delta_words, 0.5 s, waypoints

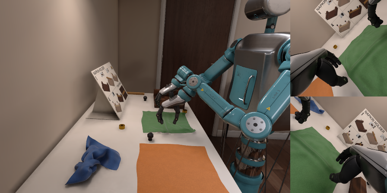R 132 373 1015, 0 100 0, -100 0 -5, 45, tips 15 17 124, 21 76 125, 4 77 125. L 127 371 804, 0 100 0, 100 0 -9, 45, tips 15 -17 125, 21 -76 126, 4 -76 126. Base. Camera 436, 1 30 95, 100 -4 0

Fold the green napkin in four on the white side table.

R right 7 down 44 away 27 ccw 1 open 1t500500500i500500500m500500500 L right 12 down 45 away 23 ccw 1 close 1t500500500i500500500m500500500 B500500500
